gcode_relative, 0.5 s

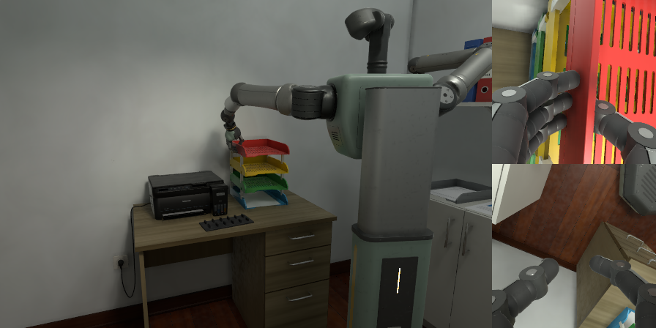R 457 -415 449, 1 -1 -100, -71 71 -1, 28, tips 0 -23 144, 23 103 129, 0 22 147, -23 102 129. L 803 438 325, 52 -23 -82, 20 -90 38, 3, tips 0 12 145, 23 -4 145, 0 -8 147, -23 -12 146. Base. Camera -1005 545 582, 98 -9 -19, -9 -100 -1

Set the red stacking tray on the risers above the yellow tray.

T1 G91 G1 X0.0 Y0.0 Z0.0 A0.0 B0.0 C0.0 S28.1
T2 G91 G1 X0.1 Y-0.4 Z-7.4 A0.0 B0.0 C0.0 S0.0
T2 M100 (middle) 0.0 1.0 -1.1
